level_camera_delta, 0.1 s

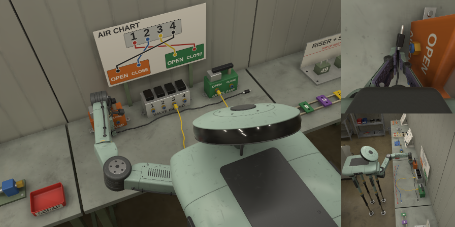R -368 1135 951, -4 99 11, -33 -11 94, 5. Base. Camera 1996, -5 73 68, 100 7 0

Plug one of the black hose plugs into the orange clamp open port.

R505500485494500498495 B500500500
